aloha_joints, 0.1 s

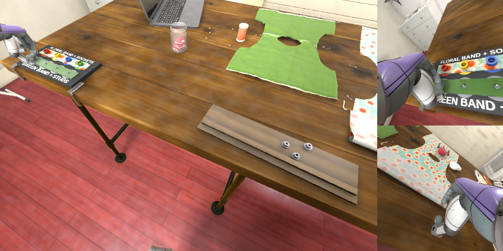R joints 145 128 -94 120 -103 73 -167, 296 -552 80, 0 0 -100, 93 -36 0, 19, tips 17 23 106, 17 71 108, 6 43 74, -10 40 66. L joints 131 72 -114 55 104 -39 -4, 577 614 16, 5 1 -100, -96 -28 -5, 0, tips 17 -40 105, 20 -51 106, 6 -44 68, -10 -41 60. Torso joints 336. Base. Head 11 55. Camera 181 13 355, 56 11 -82, 20 -98 0
[2.289, 1.255, -1.994, 0.960, 1.824, -0.675, -0.071, 0.00, 0.017, -0.040, 0.105, 0.020, -0.051, 0.106, 0.006, -0.044, 0.068, -0.010, -0.041, 0.060, 2.528, 2.226, -1.637, 2.089, -1.804, 1.267, -2.920, 0.20, 0.017, 0.023, 0.106, 0.017, 0.071, 0.108, 0.006, 0.043, 0.074, -0.010, 0.040, 0.066, 0.336, 0.000, 0.000, 0.000, 0.199, 0.960]

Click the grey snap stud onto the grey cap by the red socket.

[2.307, 1.253, -1.987, 0.962, 1.800, -0.707, -0.061, 0.00, 0.017, -0.034, 0.107, 0.018, -0.059, 0.108, 0.006, -0.043, 0.069, -0.010, -0.040, 0.065, 2.529, 2.227, -1.635, 2.088, -1.803, 1.268, -2.921, 0.20, 0.017, 0.023, 0.107, 0.016, 0.071, 0.108, 0.006, 0.043, 0.075, -0.010, 0.040, 0.065, 0.336, 0.000, 0.000, 0.000, 0.200, 0.960]
